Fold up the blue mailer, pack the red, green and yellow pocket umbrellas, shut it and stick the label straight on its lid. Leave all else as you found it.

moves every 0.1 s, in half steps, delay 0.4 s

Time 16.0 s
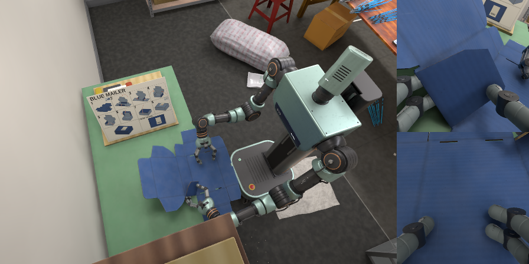C564 R516812356517572432404498474059t500459646i512536646m488533645e580785421 L499808310444538574574483565052t500532645i512457647m488469646e603776299

Lt500505502i500507500m500499501
Rm500510504 Lt500506502i500505500m500498501
Rm500511504 Lt500506502i500504500m500497501
Rm500512504
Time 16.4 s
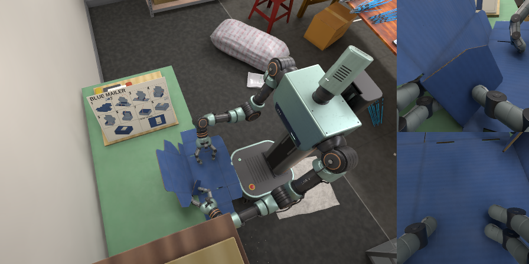C564 R516812356517572433404498474055t500462646i512536646m488532645e580785421 L502808310446538575583514554027t500519642i512470646m488479645e606777298

Rm500513504 Lt500504501m500498501
Rm500514503 Lm500498500
Lt500503500i500505499m500498500
Rm500515503 L502500502500502502500t500505500i500502499m500495500
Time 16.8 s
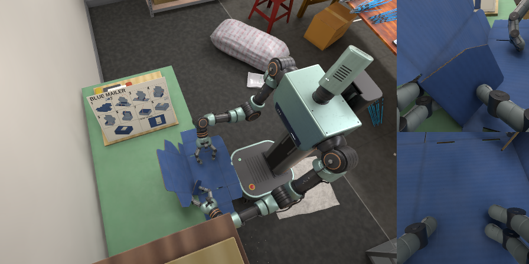C564 R516812356517572433404498474055t500462646i512536646m488532646e580785421 L502808311446538575583515553034t500524644i512468647m488477646e606777298

Rm500516503 L508500503497504506500t500509501i500497500m500490501
L518502502490510513500t500511501i500495500m500488501
Rm500517503 L528502504485514520500t500510501m500490500
Rm500518503 L530504504480518526500t500508500
